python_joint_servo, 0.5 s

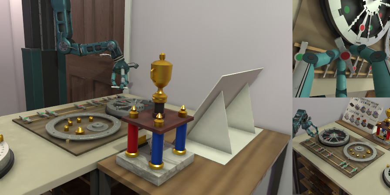R joints -31 -3 104 3 -73 119, 412 121 93, 35 -39 -85, -17 -92 35, 18, tips 0 -12 152, 23 13 154, -11 6 152. Torso joints 786. Base. Camera 1260 -828 353, -56 79 -24, 81 59 5
arm.servo_j([-0.549, -0.055, 1.820, 0.055, -1.271, 2.072])
arm.gripper.move(0.018)
arm.move_thumb(0.000, -0.012, 0.152)
arm.move_index(0.023, 0.013, 0.154)
arm.move_middle(-0.011, 0.006, 0.152)
torso.move(0.786)
base.move(0.000, 0.000, 0.000)

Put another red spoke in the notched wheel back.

arm.servo_j([-0.504, -0.007, 1.756, -0.076, -1.580, 1.195])
arm.gripper.move(0.003)
arm.move_thumb(0.000, -0.010, 0.151)
arm.move_index(0.016, 0.009, 0.152)
arm.move_middle(-0.006, 0.004, 0.149)
